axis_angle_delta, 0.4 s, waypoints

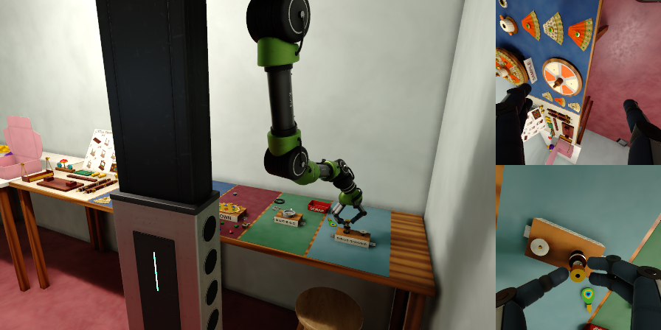R 471 -417 872, 0 1 -100, -42 91 1, 23, tips 0 -21 129, 12 19 131, -12 20 130. L 282 427 1048, 33 34 -88, -94 6 -33, 126, tips 0 75 145, 12 -74 147, -12 -74 147. Base. Camera -689 -454 1441, 89 36 -29, 38 -93 0

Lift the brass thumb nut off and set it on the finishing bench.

right position: 0.1 -0.1 0.1; rotation: -0.01 0.00 -1.00 57.5; gripper: 2.4; thumb: 0.0 0.0 0.0; index: 0.0 0.1 0.0; middle: 0.0 0.0 0.1
left position: 0.0 0.0 0.0
base: 0.0 0.0 0.0
